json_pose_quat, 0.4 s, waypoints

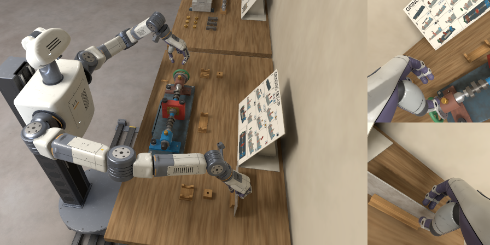R 819 -211 90, 0 0 -100, 100 0 0, 22, tips 15 28 124, 23 66 125, 6 65 125, -10 40 66, -21 39 60. L 490 383 263, 0 0 -100, -100 0 0, 38, tips 15 -20 125, 24 -73 125, 6 -73 125, -10 -40 66, -21 -39 59. Base. Camera 693 -831 1145, -10 67 -74, 99 14 0
{"right": {"position": [0.819, -0.211, 0.090], "rotation": [0.001, 0.708, 0.707, 0.000], "gripper": 0.022, "thumb": [0.015, 0.028, 0.124], "index": [0.023, 0.066, 0.125], "middle": [0.006, 0.065, 0.125], "ring": [-0.010, 0.040, 0.066], "little": [-0.021, 0.039, 0.060]}, "left": {"position": [0.490, 0.383, 0.263], "rotation": [0.001, 0.709, -0.706, 0.002], "gripper": 0.038, "thumb": [0.015, -0.020, 0.125], "index": [0.024, -0.073, 0.125], "middle": [0.006, -0.073, 0.125], "ring": [-0.010, -0.040, 0.066], "little": [-0.021, -0.039, 0.059]}, "base": [0.000, 0.000, 0.000]}

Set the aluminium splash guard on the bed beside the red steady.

{"right": {"position": [0.819, -0.211, 0.091], "gripper": 0.012, "thumb": [0.015, 0.034, 0.124], "index": [0.023, 0.062, 0.125], "middle": [0.006, 0.062, 0.125], "little": [-0.021, 0.039, 0.059]}, "left": {"thumb": [0.014, -0.020, 0.125], "middle": [0.006, -0.074, 0.125], "little": [-0.021, -0.040, 0.059]}}
